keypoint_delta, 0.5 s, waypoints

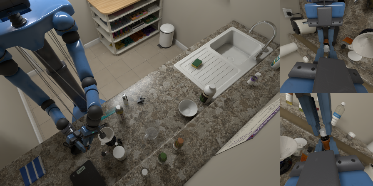R -358 942 194, 76 8 -65, -48 -60 -64, 23. L -341 901 220, -37 81 -46, 64 58 50, 20. Base. Camera 1215, -4 86 52, 100 4 0

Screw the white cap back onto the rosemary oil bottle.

R500500501497496496502503504 L500501500509507506491491492
